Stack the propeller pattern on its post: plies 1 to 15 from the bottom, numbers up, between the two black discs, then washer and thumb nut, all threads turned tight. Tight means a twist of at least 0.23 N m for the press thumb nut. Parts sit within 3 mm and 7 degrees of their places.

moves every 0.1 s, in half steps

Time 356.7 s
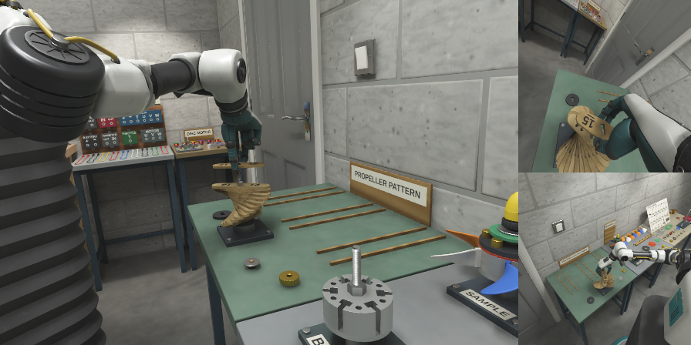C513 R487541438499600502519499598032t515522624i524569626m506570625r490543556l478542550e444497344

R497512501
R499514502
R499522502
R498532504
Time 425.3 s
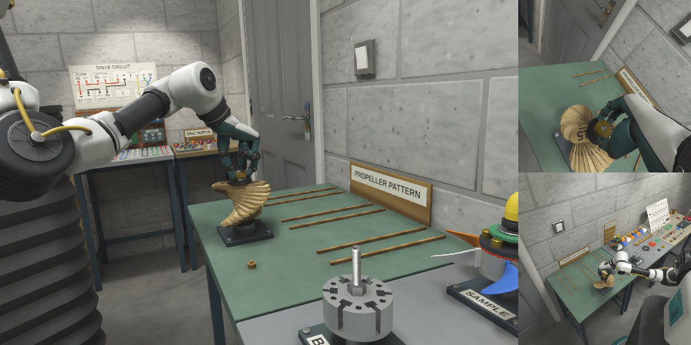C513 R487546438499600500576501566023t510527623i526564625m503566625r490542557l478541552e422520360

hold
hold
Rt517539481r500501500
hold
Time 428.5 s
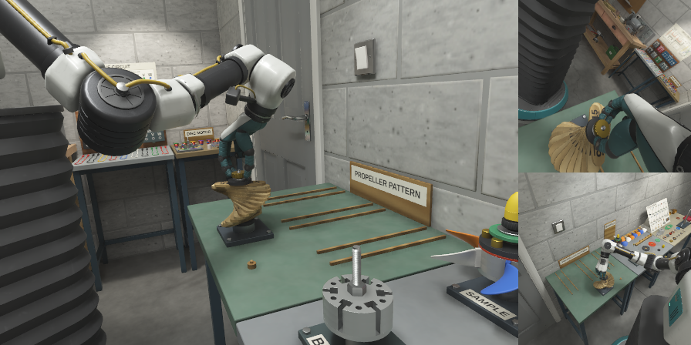C513 R487546438501600500423501564031t515524624i524569625m507569625r490540566l479539559e450507372

R496496498499540502500i500495500m500495500
R496498498500578500500t501513497i499495499m499495498
R499498497500602500500t503531490i498489496m499489495r500500497l500500498
R499498497500608500500t505543481i497481492m499480490
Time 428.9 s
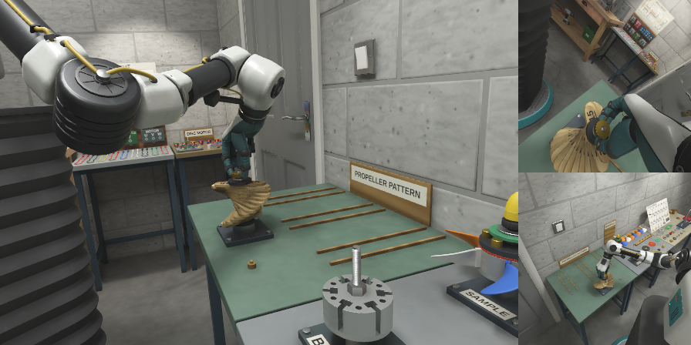C513 R487546437500600499456501590027t512526624i524566625m506568625r490540565l479539559e448503358

R499496502500604500500t509541481i497480492m499478489r500500497l501500497
R500494504501574498500t513540482i496478492m498475489r500500497
R502494505501538498500t517539483i496480493m498474488l501501498
Rt521539482m499474488r500500497l500500498
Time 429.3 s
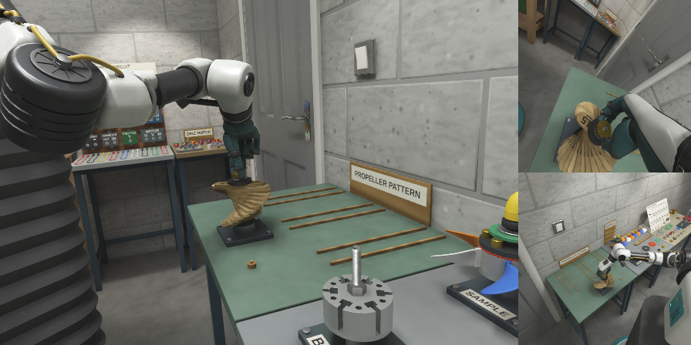C513 R486546437499600500503500600022t503529622i525563624m505568625r490540562l479539556e443501348

Rt522540481r500500497l500500498
hold
R498494499501510498500t522541480i495481492r500501497l500501498
R500496500499534497500
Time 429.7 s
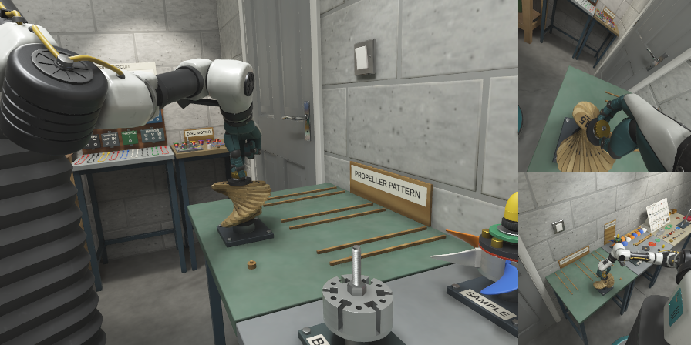C513 R487546438499600500505500600023t505528623i526564625m510568625r490540559l479540554e443501347

R500496500498560499500t523541480i494480492l500501498
R497496501498574499500
R494496500500570500500t524541479i495478491r499501499l500501499
R494496500500546500500
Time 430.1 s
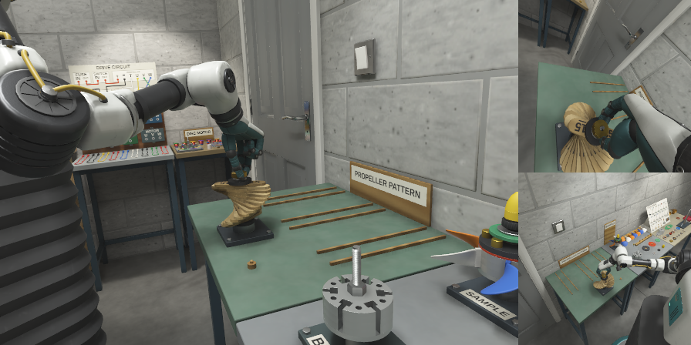C513 R488546437500600500545500589020t505529623i524565625m510564624r490541557l478541552e434509349

hold
hold
R487496501498500499500t520537484i495479492m496480490r500501500
R487496501500490500500t511517495i497490497m498491496
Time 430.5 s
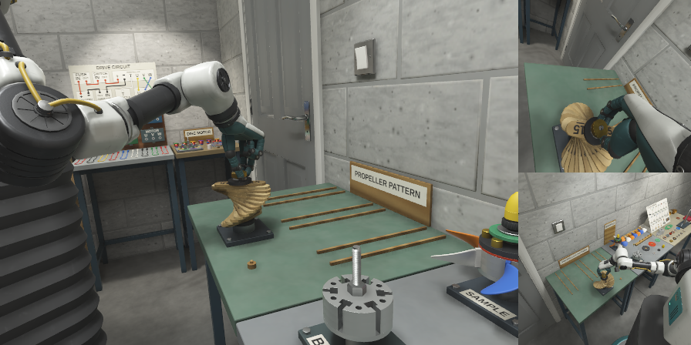C513 R488546437500600500552500586019t505530622i526565625m510564624r490542556l478542551e432511350

R487496501499458502500t500499500i500501500m499500500r500499500
R487496501499426502500t501497500i500503500m500502500r500499500
R489496500499404502500t501496500i501504500m501504500
R491496501499398502500t504491501i500508500m500508500r500499502l500499501
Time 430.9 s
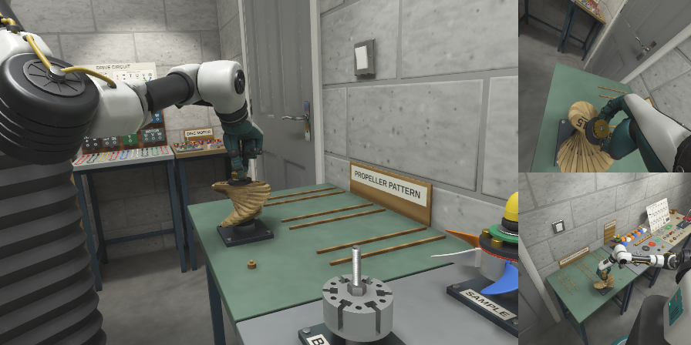C513 R487546437500600499514501599028t505526623i526569625m510569625r490541556l478542551e441502347

R496496500500396500500t508491501i499508500m499507500r500499506l500500503
R497496501502396501500t508494501i498503500m498506500r500499505l500499503
R499498502502396501500t506499501i498499500m497501500l501497504
R498496504501402503500t503506501i499495500m497495500r500500505l501498506
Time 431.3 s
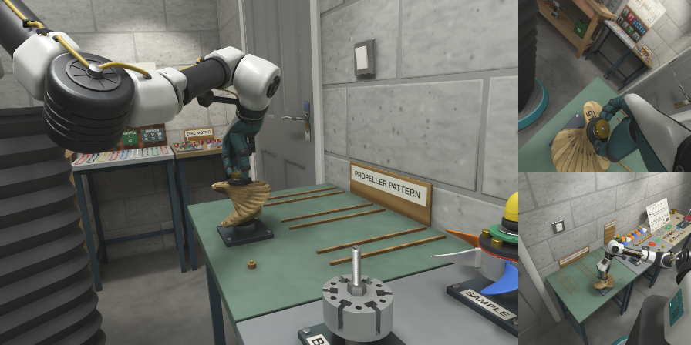C513 R487546437501600500448501585042t513518624i524574625m508576625r490540561l478540555e448504360

R497496503499426502500i499495500m498495500
R497496503499458502500t501505500i500495500m500495500
R496496500498496499500t501500500i500496500m500496500
R496496498500528500500i500496500m500496500
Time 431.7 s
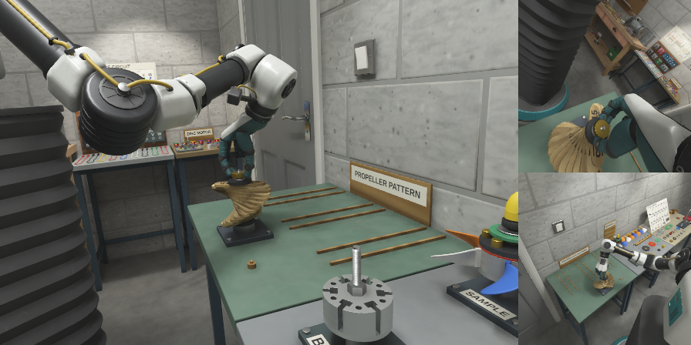C513 R487546438500600500422500563032t515523625i524569625m506570625r490540566l479539560e450506372

R497498497498568499500i500495500m500496500
R499498497498596499500i499500500m500495500
R498498499500608500500t501515497i499494498m500494498r500500499l500500499
R500498500501606498500t503531490i498486495m499486494r500500497l500500497
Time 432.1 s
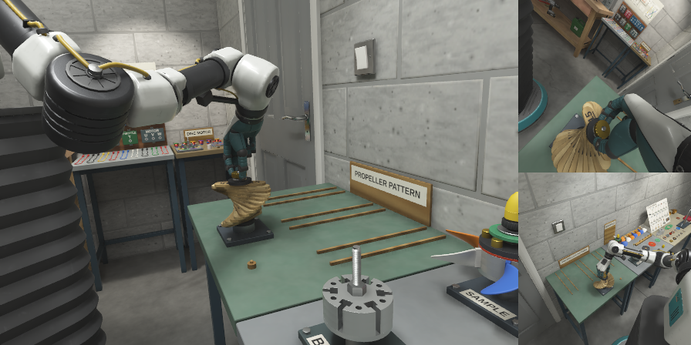C513 R487546437500600499467501594029t515524624i524567625m507568626r490540566l479539560e447502355

R499496502503586499500t505543480i497478492m499478489l501500497
R499496502503548499500t508540481r500500497
R503496503t512540481i496479492m498475488r500500497l501501498
Rl501501498
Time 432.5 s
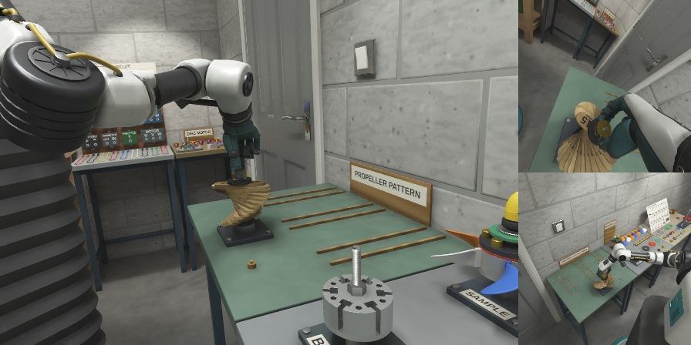C513 R486546437500600500505500600024t508528623i524565625m508569626r490540562l479539556e443501347

Rt515540481r500500497l500500498
Rt513534487i497484495m499479492l500500498
R506496502498500499500t505514497i499494499m500492498r500501500l500500501
R504496502498494499500t500499500i500501500m501501500r500500502
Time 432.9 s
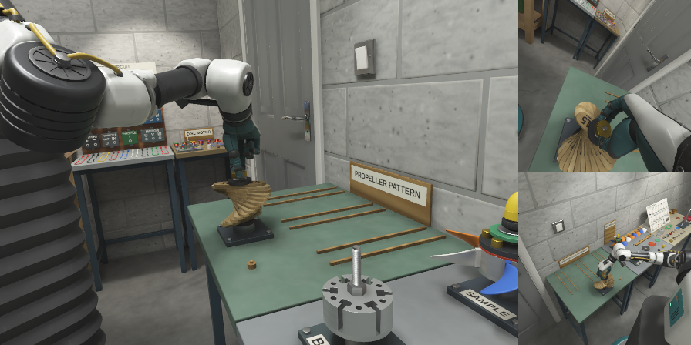C513 R486546437499600500504500600025t508527623i525565625m507569626r490540560l479540554e443501347

R504496502499474497500t500497500i500503500m500503500
R504496502501452498500t500496499i500505499m500504499
R503496503500436500500t503493500i499507500m500506499r500500502l500500502
R500496504500432500500t505495501i499507500m500502500
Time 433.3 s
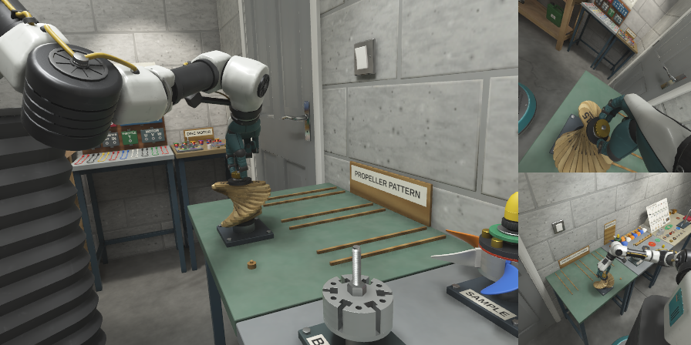C513 R487546437500600500472500596037t509521623i524572625m507575625r490540563l479540557e446501352

R497496503500450500500t506497501i499504501r500500502l500499502
Rt504500501i499500500r500500502l500500502
Ri500499500r500500502
Rt501505500i500495500m500494499r500500502l500500501
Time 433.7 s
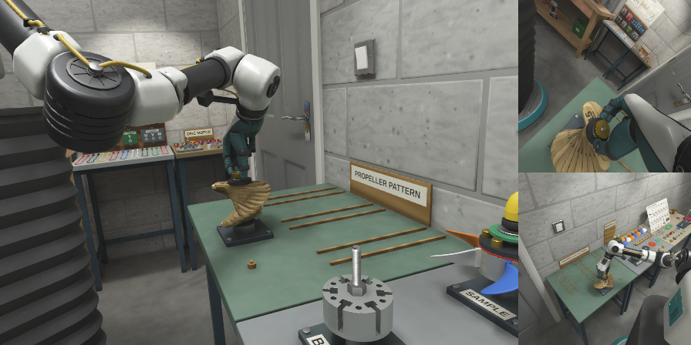C513 R487546437500600500457500590039t514520625i524573625m507574626r490540565l478540559e448502357

Rt501506500
R499498502i500495500m500494500
Rt500504500i500495500m500498500
Rt500499500i500495500m499500500
Rt500501500i500499500m499498500
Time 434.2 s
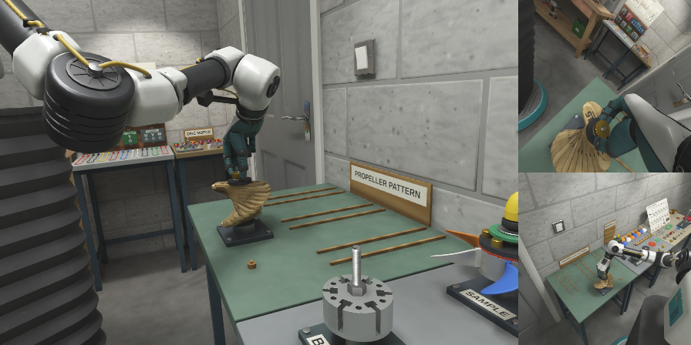C513 R487546437500600500457500590030t515523625i524567626m506569626r490540566l478539559e448503357

Rt502517495i499493498m499491497r500500499l501500499
Rt503532489i498486496m500484494r500500497l501500497
Rt504534487i498485495m500484493
Rt503534487i498484495m499483493r500500497
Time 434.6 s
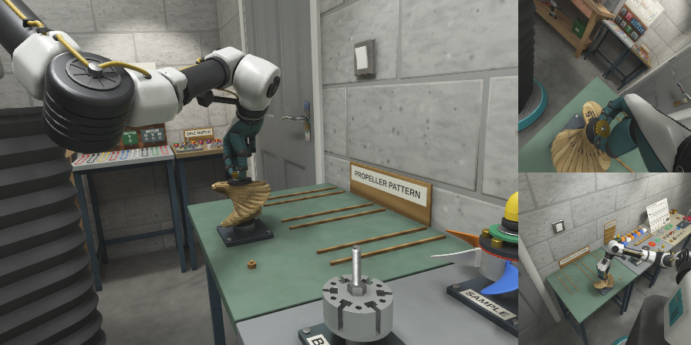C513 R487546437500600500457500590026t516526624i524566625m507568625r490540563l479539557e448503357

Rt503534486i497483494m499482492r500500497l500500498
Rt503535486l500500498
Ri497483494m500481492r500500497l500501498
Rt503536485i498482494r500500497l501501498
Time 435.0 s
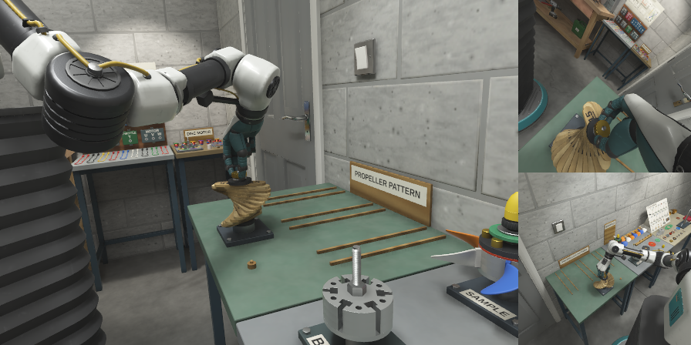C513 R487546437500600500457500590026t515526624i524566625m506567625r490540560l479540554e448503357

Rl500501498
Rt503537484r500501498l500501498
Rt504539482i497481493m499480491
Rt504543479i496479492m499478490r499501499l500501498
R499496502500506500500t505544478m499477489r499501499
R497496501500518500500i496478491
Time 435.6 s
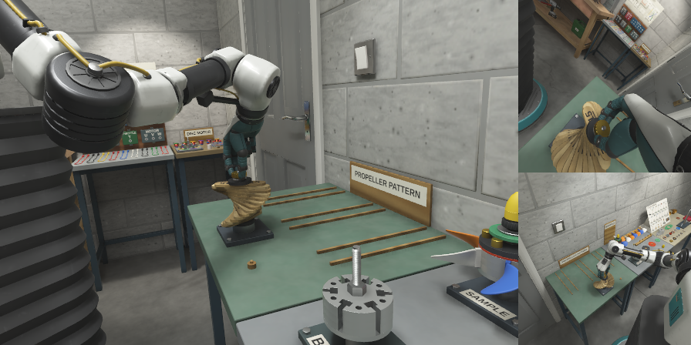C513 R487546437500600500458500591025t516527624i524566625m508568625r490541557l478542551e448502357

R497496501500530500500r500501499
R497496501500536500500
R499496502500536500500
R499496502500536500500t509544478i496480492m495476489r500502499
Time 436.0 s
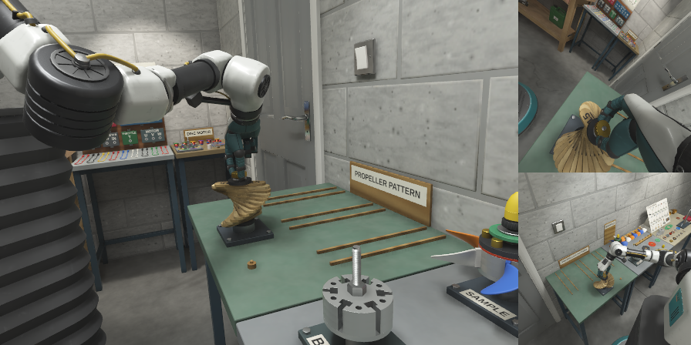C513 R487546437500600500479500598025t511527624i525564625m510568625r490542556l478542551e446501351

R501496503500528500500
R503496503501516498500t513544478m496474488
hold
Rt516543478m503476489
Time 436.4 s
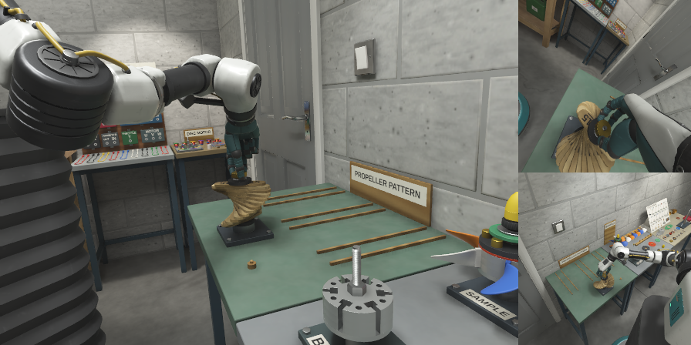C513 R486546437500600500491500600021t508528623i526564625m499565624r490543556l478542551e445500349

Ri494480492m506480490
R500496504498504499500
R497496503498516499500
R498496504500528500500t511535485i496481493m503483492
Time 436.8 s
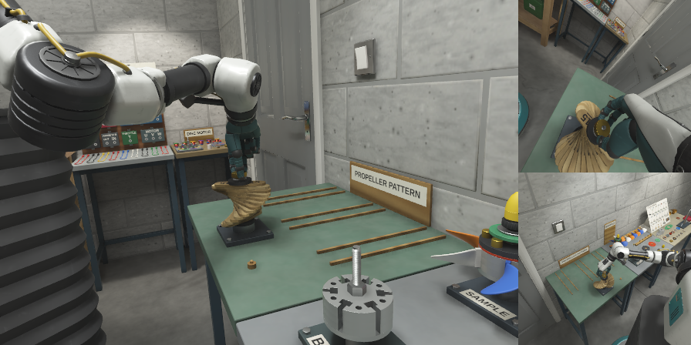C513 R487546437500600500494500600023t510528623i525566625m502565625r490543556l478542551e444500349

R498496504500526500500t505514497i499493498m502493498
Rt502499500i501501500m500501500
Rt502497500i500504500m499502500
R499498502500502500500t503496500i500506500m499504500
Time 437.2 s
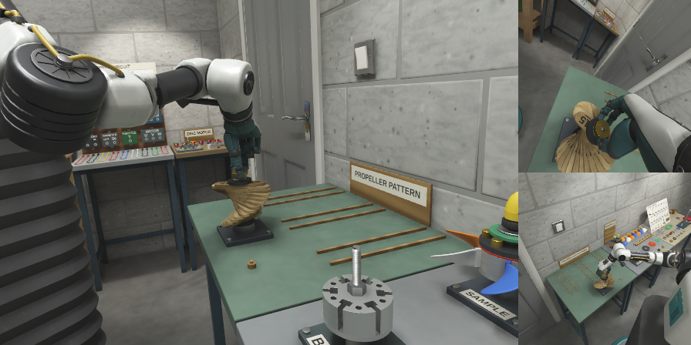C513 R487546437500600500505500600028t509525624i526567625m503568625r490543556l478542551e443501348

Rt505489500i500512500m500511500r500499502l500499501
Rt506490500i498508500m502508500r500498506l500498505
Rt504494500i498504500m503505500r500498504l500498504
Rt501500500m503500500r500498506l501499506
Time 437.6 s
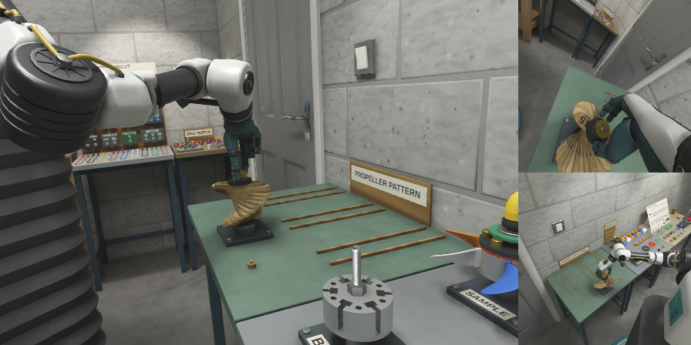C513 R487546437500600500505500600047t515515624i525577625m504576625r490541560l478540554e443501347

Rt500502501m502500500r500499505
Rr500499505l501500504
Rr500500502l500500502
R497496501r500500501
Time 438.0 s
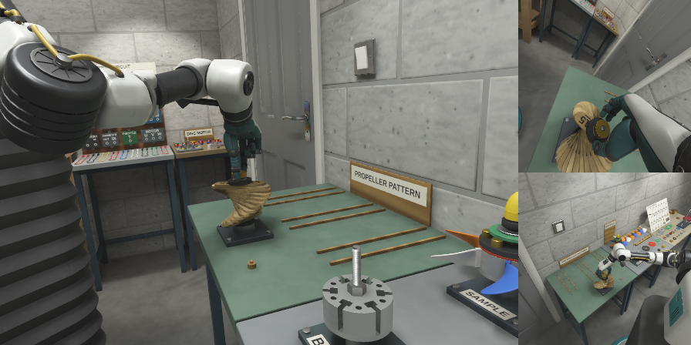C513 R487546437500600500506500600045t515517625i524576625m506576625r490540565l479539559e443501347

hold
hold
Ri499501501
R499498502t500494501i499508502m500504501r500500503l500499501
Rt500484501i498518502m499513502r499499521l502496511
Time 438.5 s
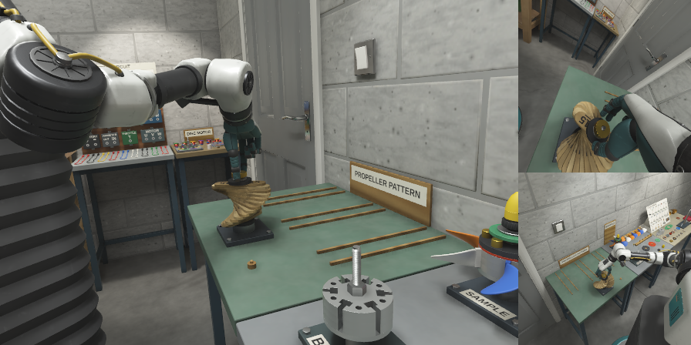C513 R487546437500600500506500600047t515516625i524579626m506577625r490540566l479539559e443501347

Rt500476500i498521500m499523501r497522548l500507536
Rt500477498i498518498m498525499r496556551l495538547
Ri499511497r498560533l491566530
Ri499506498r500544508l493552509
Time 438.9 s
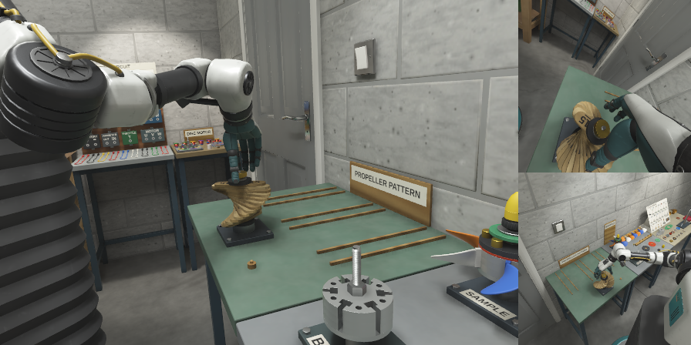C513 R487546437500600500506500600096t515489623i521602625m504605626r487593624l473586609e443501347

Rr501520498l498527495
Rr500509498l500511495
Rt500509501i500495501m500495500r500497499l501486503
R497498501500498500500i500495501r500495500l500499500
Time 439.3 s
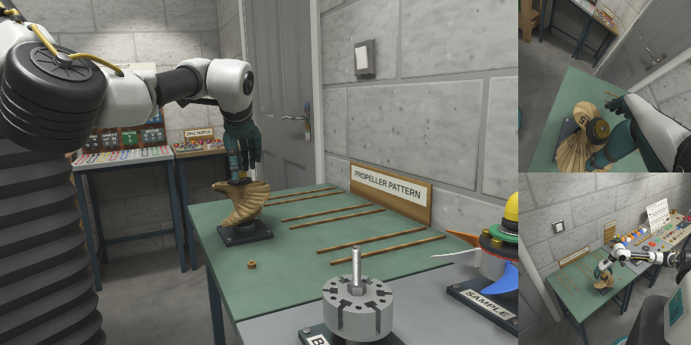C513 R487546437500600500505500600094t515493624i521601626m504603625r487603621l472593607e443501347

R496498500500496500500i500496501r500495500l500501500
R495498502500494500500t500505500i500501499m500495500r500495500l500498502
R495498502500490500500t500506500r500495500l501485504
R497498503500488500500t500506500m500495500r500495500l501498501
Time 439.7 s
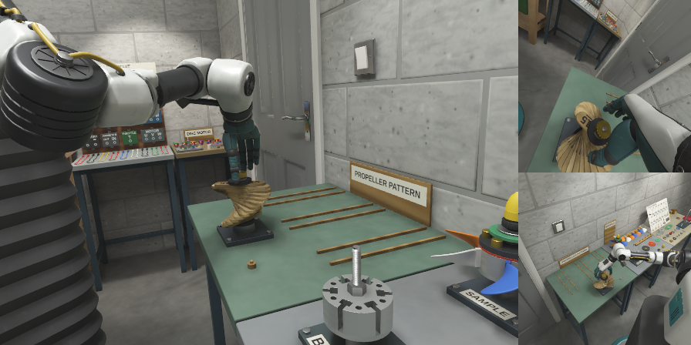C513 R486546437500600500502500600082t515500624i521595627m504598625r488597621l472590609e443500347

R497496501498486499500t500506500m500495500r500495500l500496500
R497496501500484500500t500506500m500495500r500495500l500496500
R496498500500482500500t500505500i500509498m500495500r500495500l500493501
R496498500500480500500t500505500m500495500r500495500l500494500
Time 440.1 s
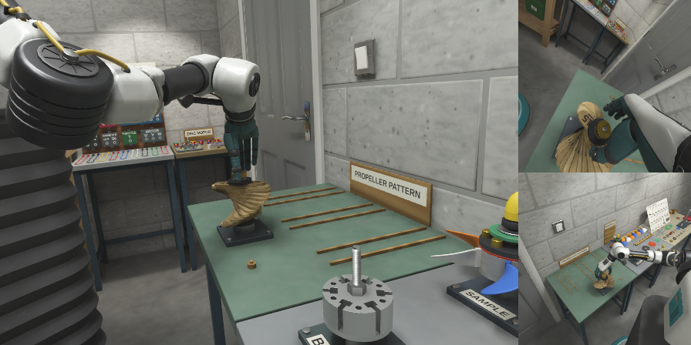C513 R486546437500600500489500599073t515508624i521598626m504592625r488590621l473584609e445500348

R496498500500478500500t500505500m500495500r500495500l500495500
R495496502500478500500t500504500m500495500r500495500l500496500
R496498500500478500500t500504500m500495500r500495500l500495500
R497496501500478500500t500504500m500495500r500495500l500495500
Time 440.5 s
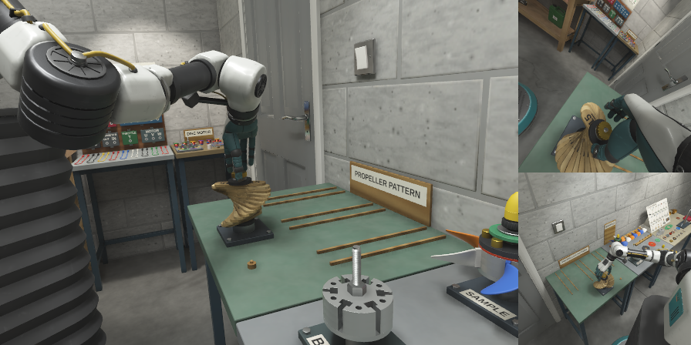C513 R485546437500600500475500597066t515513624i521602625m504585625r488584621l472577609e446500351

R500498500500478500500m500495500r500495500l500496500
R500498500500480500500t500503500m500495500r500495500l500495500
R497498501500480500500t500503500m500495500r500495500l500495500
R497496501500480500500t500503500m500495500r500495500l500495500
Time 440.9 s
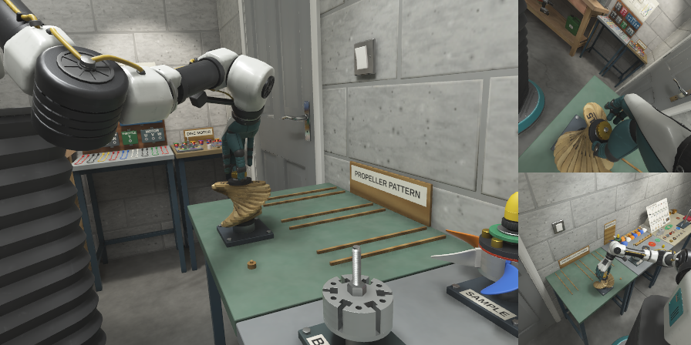C513 R486546437500600500463500593060t515516624i521602625m504580626r488578621l472572609e447501354

R497496501500482500500t500498500m500495500r500495500l500495500
R500498500500484500500m500495500r500495500l500495500
R500498500500486500500m500495500r500495500l500495500
R497498501498488499500m500495500r500495500l500495500
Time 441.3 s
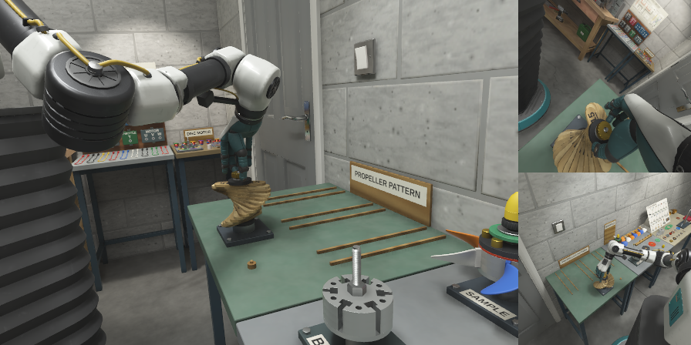C513 R486546437500600500453500588059t515514624i521602625m504574625r488572621l472566609e448502357

R497496501498492499500m500495500r500495500l500495500
R497496501500494500500m500495500r500495500l500494500
R498498499500496500500m500495500r500495500l500494500
R498498499t500504500i501500500m500499499r500512500l499510501
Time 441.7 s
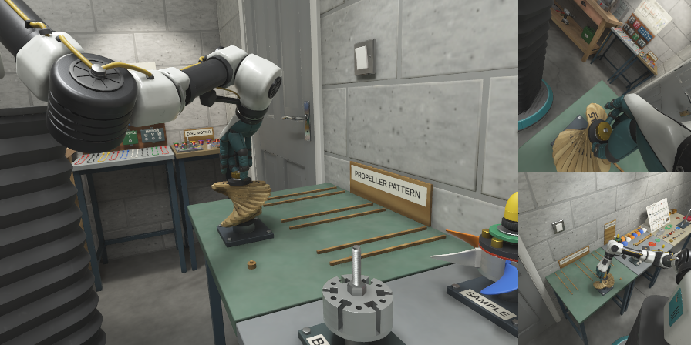C513 R486546437500600500448500586057t515514624i521602625m504569626r488566621l472559609e448503358

Rt501518498i500492502m500496498r500515500l501525500
R500496500500502500500t503534491i500483503m500491496
R499496502500504500500t504542484i499477503m500487495
R497496501500504500500t503533486
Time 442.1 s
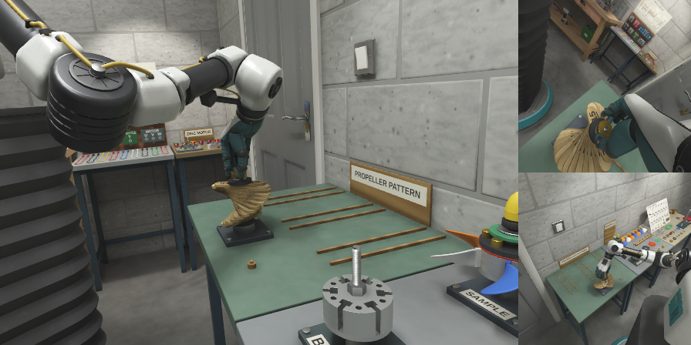C513 R486546436500600500449500586032t516529622i520582629m504570625r488581621l473583610e448503358

R496496505500508500500t503532486i500489498m501481494r500497500l500496500
R494496508500512500500t504542481i500483492m502465491r500489500l500488500
R494496508500520500500i500484492m502464490r500482500l500482500
R495496507500526500500t503543479i500490494m503464488
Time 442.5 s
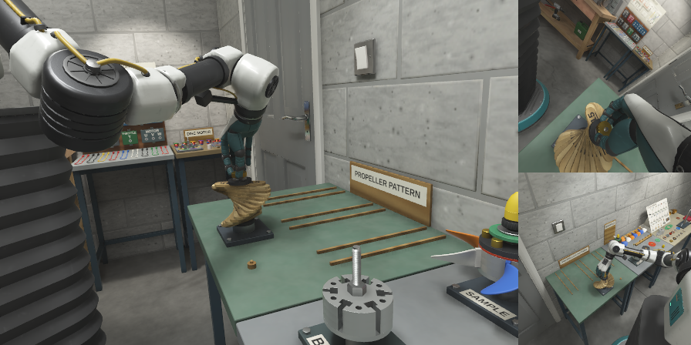C513 R486546436500600500457500590023t515529624i520566624m501568630r487568622l472569610e448502356

R498500506500532500500t504546477i500495498r500492500
R500500506500536500500t506547475i500497499
R499500508500532500500m505465484
hold
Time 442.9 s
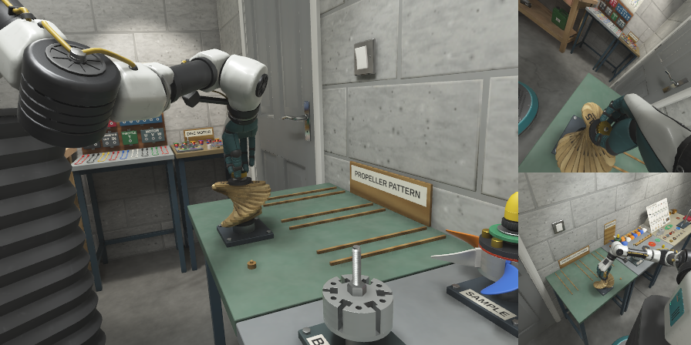C513 R485546436500600501476500597023t514530625i521567624m502569630r487563622l473565610e447500350

Rm505464482
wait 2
R500500506497514501500i499498499m504463482
R500502506497526501500
R499502508498534499500
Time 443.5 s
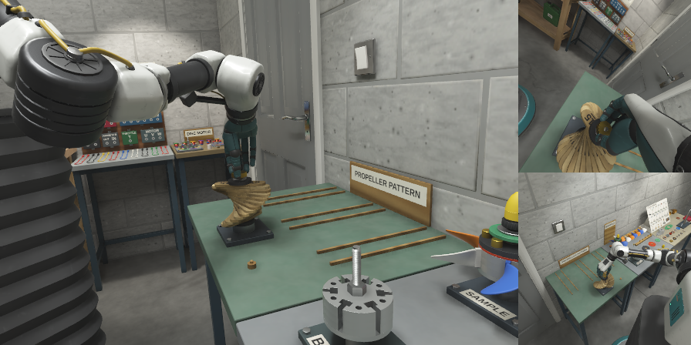C513 R485546437500600500483500598024t513529625i520567624m503570630r487563622l473565610e446499349

R499502508500534500500
R501502507500530500500i500499501m502462481
R501502507500526500500
R501502507498518499500t512547474m501461480r501494498
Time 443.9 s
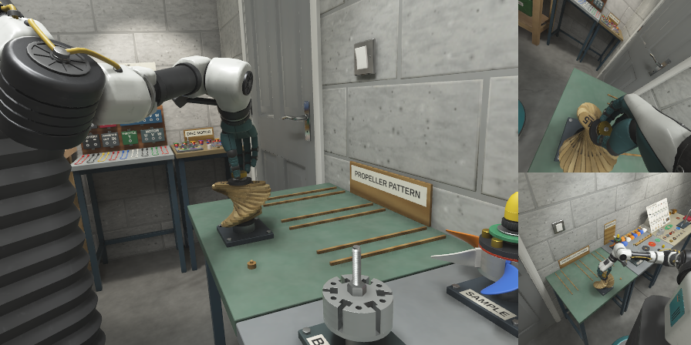C513 R485545437500600501501499600025t510529624i521567625m505570631r487563622l473565610e443500346

hold
Rt511547475r501495498
Rr500498499
hold
Rt503526491m499480493r500499500
Rt499500500m500499500r501500500
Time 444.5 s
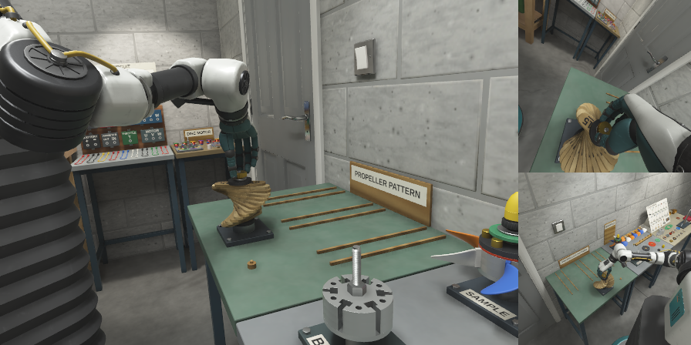C513 R485546437500600500504499600023t516530625i521566625m505570630r487562621l473565610e443500346

R505500504497502501500t499497500i500502500m500502500r500502500l500502500
R503500503497500501500t499496499i500505500m501504499r500504500l500505500
R501498503t499491499i500512500m500510497r500507500l500510500
R499496502t499479499i500523501m500517496r500521500l499520500
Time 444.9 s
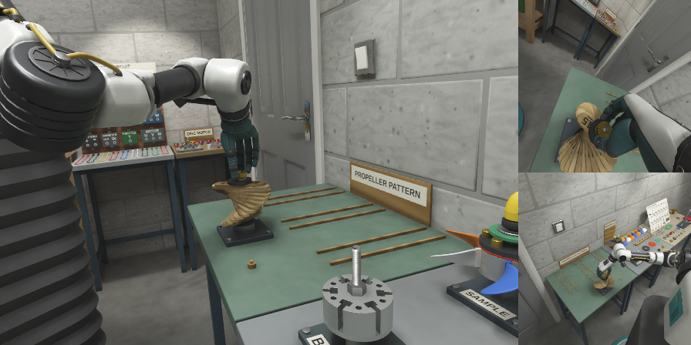C513 R485546437500600500504500600034t515524624i521572625m506574629r488566621l473570610e443501347

R498484504500500500500t500476499i500523500m499520495r500520501l499522499
R497466503t500485500i500513500m499511497r500515500l500515498
R491442507t500495500i500501500m499503499r500509500
R484420513i500496500m499498500
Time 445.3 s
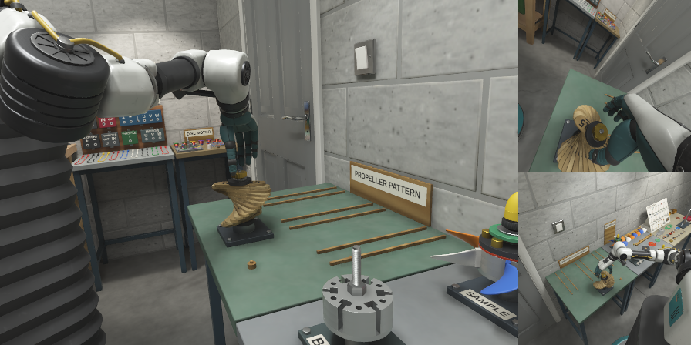C513 R485540438500600500504500600074t515503624i521592625m505591625r488587622l472591608e446496345

R470412524
R453418539
R444442546
R446468547
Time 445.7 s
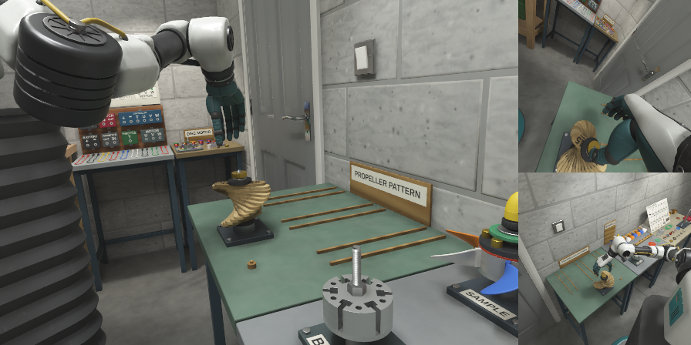C513 R479527442500600500504500600070t515504624i521589625m504590625r487589622l472591608e449496348

R460486533
R480494518
hold
R499498502
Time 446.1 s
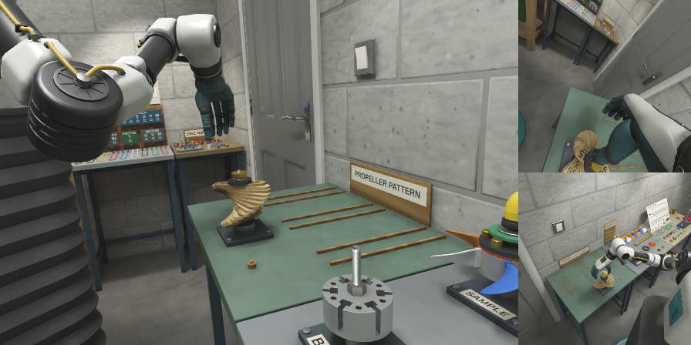C513 R473524447500600500504500600070t515504624i521589625m504590625r487590622l472591608e444505356

hold
hold
hold
hold
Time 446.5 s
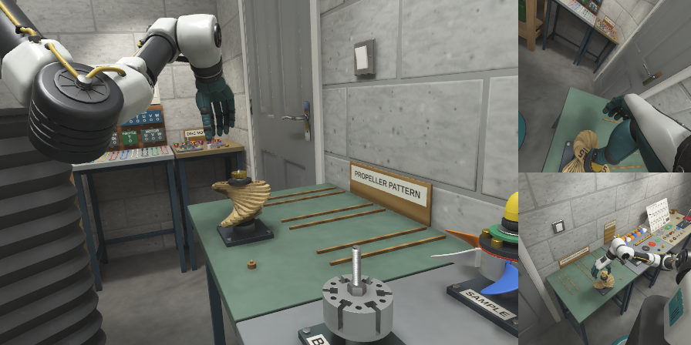C513 R473524447500600500504500600070t515504624i521589625m504590625r487590622l472591608e444505356

R498498504
R498500504
hold
R498500504
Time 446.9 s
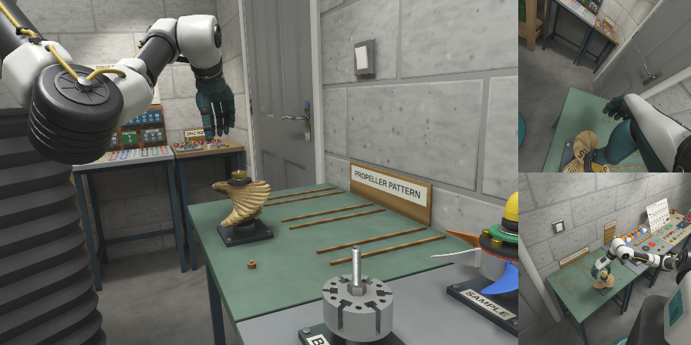C513 R473524448500600500504500600070t515504624i521589625m504590625r487590622l472591608e444506357

hold
hold
hold
hold
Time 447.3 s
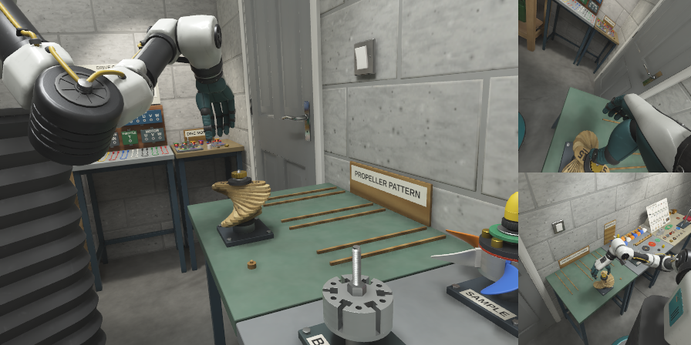C513 R473524448500600500504500600070t515504624i521589625m504590625r487590622l472591608e443506357

hold
hold
hold
hold
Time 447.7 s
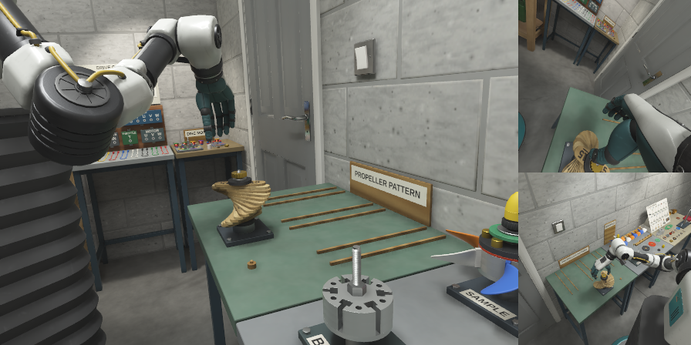C513 R473524448500600500504500600070t515504624i521589625m504590625r487590622l472591608e443506357

hold
hold
hold
hold
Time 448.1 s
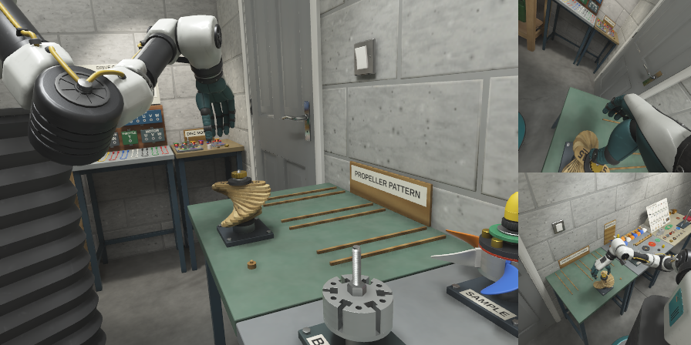C513 R473524448500600500504500600070t515504624i521589625m504590625r487590622l472591608e443506357

done
